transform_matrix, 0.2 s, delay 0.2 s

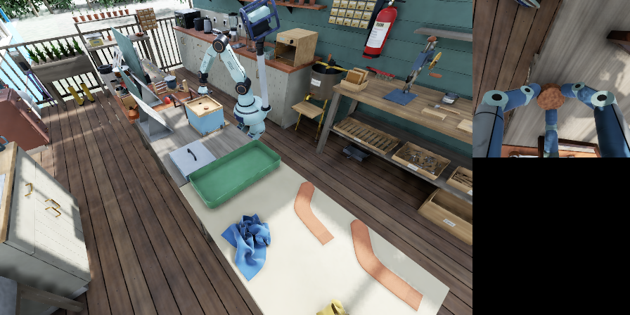R 222 -305 42, 17 -1 -99, 98 -8 17, 33, tips 0 -25 147, 21 12 147, -22 13 146. Base. Camera 1000 1306 984, -41 -58 -70, -79 61 -5
matrix: 0.077 0.983 0.168 0.222 0.997 -0.076 -0.009 -0.305 0.003 0.168 -0.986 0.042; gripper: 0.033; thumb: 0.000 -0.025 0.147; index: 0.021 0.012 0.147; middle: -0.022 0.013 0.146
base: 0.000 0.000 0.000

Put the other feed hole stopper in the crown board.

matrix: 0.076 0.982 0.173 0.211 0.997 -0.075 -0.017 -0.304 -0.004 0.174 -0.985 0.127; gripper: 0.019; thumb: 0.000 -0.016 0.143; index: 0.010 0.005 0.142; middle: -0.010 0.006 0.141
